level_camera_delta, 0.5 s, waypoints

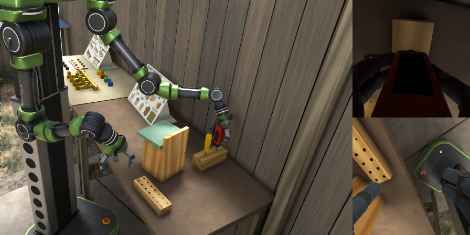R -156 743 897, 6 99 12, -96 9 -28, 79, tips 0 -49 145, 12 48 147, -12 48 147. L 311 791 1246, 0 100 0, 63 0 -78, 35, tips 0 25 144, 12 -27 146, -12 -26 146. Base. Camera 1781, 5 48 88, 99 -11 0

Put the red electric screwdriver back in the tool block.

R500500500500500500501t500500500i500500500m500499500 L499500500500500500506t500503501i500497500m500497500 B500500500
